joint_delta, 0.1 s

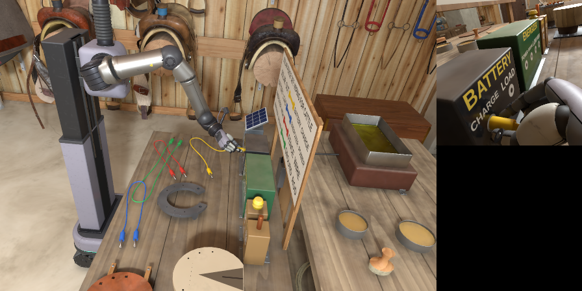R joints 112 -8 6 89 61 56 47, 633 -180 62, 87 0 -50, 0 -100 0, 5, tips 10 27 104, 13 52 105, 6 38 53, -9 36 47. Torso joints 786. Base. Camera 555 -1248 759, -1 84 -54, 100 6 7

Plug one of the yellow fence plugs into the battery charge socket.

R498500499497499499499505t502496500i500505500m500500501r500500501 B500500500
